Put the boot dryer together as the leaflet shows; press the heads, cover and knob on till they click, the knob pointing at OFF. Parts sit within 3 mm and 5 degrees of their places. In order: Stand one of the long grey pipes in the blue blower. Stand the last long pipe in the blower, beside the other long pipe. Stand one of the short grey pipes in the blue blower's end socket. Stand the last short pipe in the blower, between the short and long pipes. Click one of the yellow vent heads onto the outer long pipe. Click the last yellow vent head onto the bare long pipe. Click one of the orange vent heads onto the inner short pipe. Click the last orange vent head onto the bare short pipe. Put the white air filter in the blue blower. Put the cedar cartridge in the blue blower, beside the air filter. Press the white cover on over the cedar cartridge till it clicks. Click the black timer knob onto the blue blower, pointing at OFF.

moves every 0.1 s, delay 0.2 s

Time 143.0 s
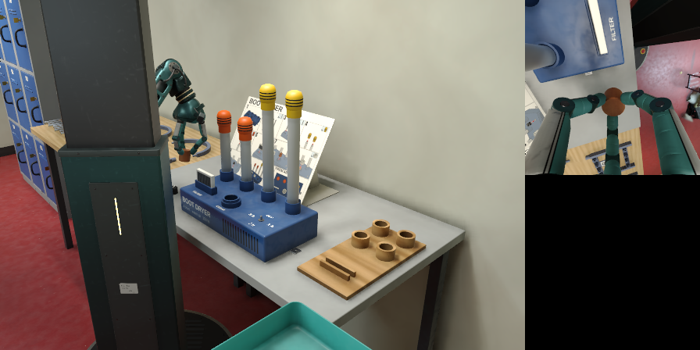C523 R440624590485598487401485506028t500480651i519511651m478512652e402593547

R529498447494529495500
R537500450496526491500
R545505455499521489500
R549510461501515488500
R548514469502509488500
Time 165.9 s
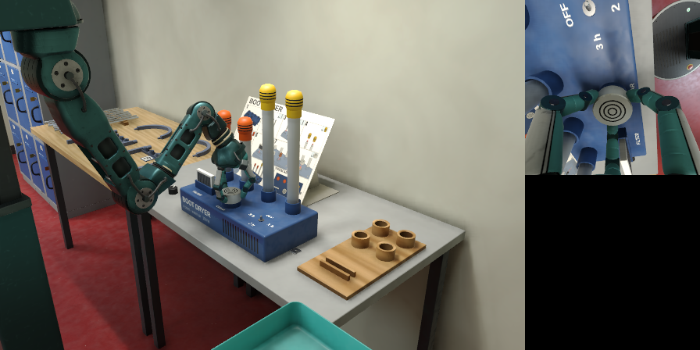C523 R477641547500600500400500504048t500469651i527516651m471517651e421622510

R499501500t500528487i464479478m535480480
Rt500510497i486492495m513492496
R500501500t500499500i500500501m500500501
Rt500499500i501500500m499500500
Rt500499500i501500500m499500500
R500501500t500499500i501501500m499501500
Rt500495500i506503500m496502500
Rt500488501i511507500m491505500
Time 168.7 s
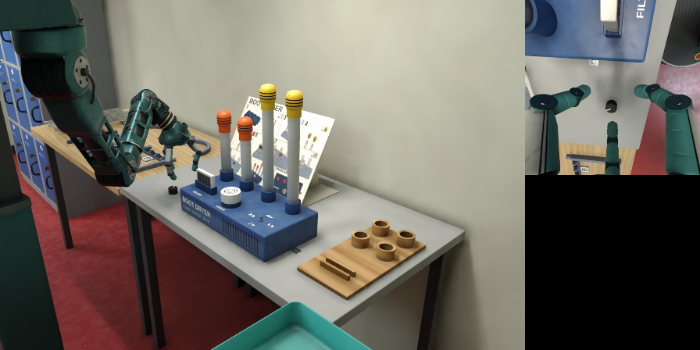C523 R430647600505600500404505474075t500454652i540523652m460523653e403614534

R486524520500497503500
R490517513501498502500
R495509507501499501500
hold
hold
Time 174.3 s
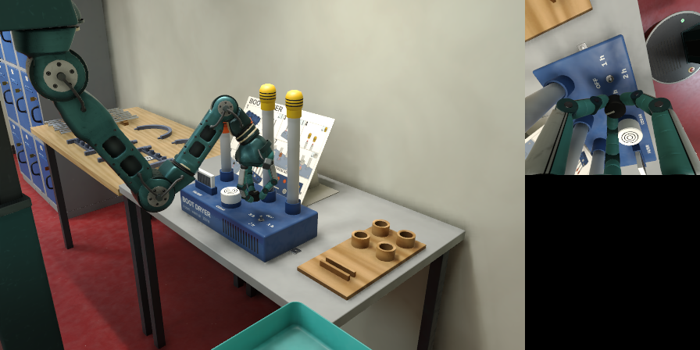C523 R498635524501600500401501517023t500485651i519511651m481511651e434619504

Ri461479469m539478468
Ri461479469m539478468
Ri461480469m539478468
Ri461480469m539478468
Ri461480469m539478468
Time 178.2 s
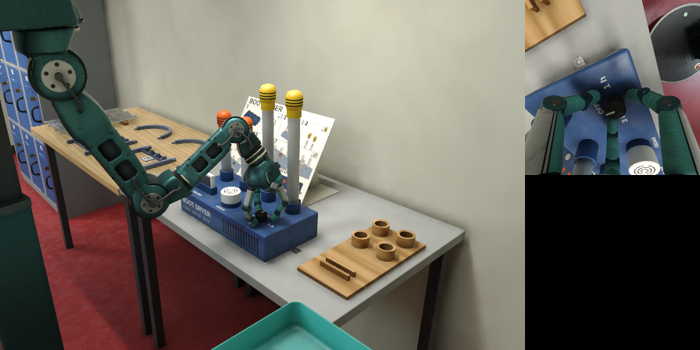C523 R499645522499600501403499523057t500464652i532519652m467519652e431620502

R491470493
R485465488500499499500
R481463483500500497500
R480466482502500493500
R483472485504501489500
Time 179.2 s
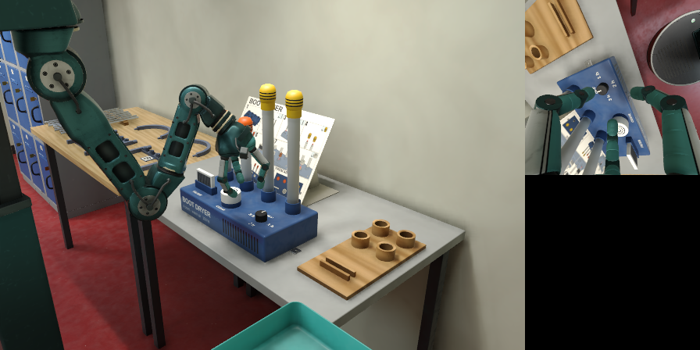C523 R488618513519598507404517523062t500461652i534520653m466520652e429622500

hold
R500500500
hold
hold
hold
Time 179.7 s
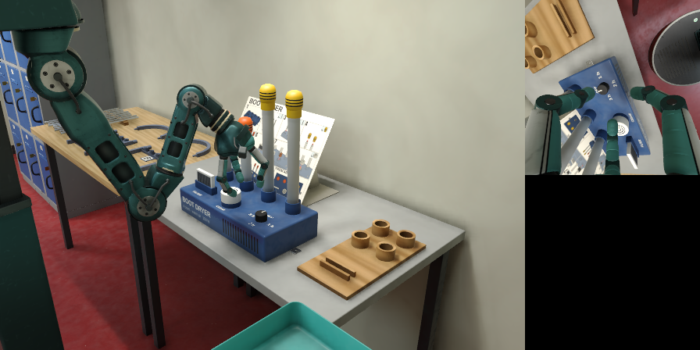C523 R488618513519598507404517523062t500461652i534520653m466520652e429622500

hold
hold
hold
hold
hold
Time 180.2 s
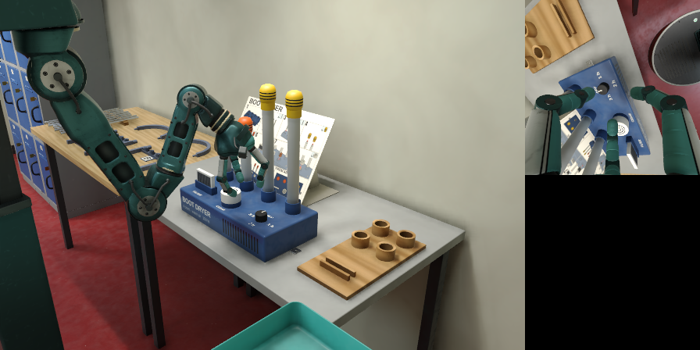C523 R488618513519598507404517523062t500461652i534520653m466520652e429622500

done
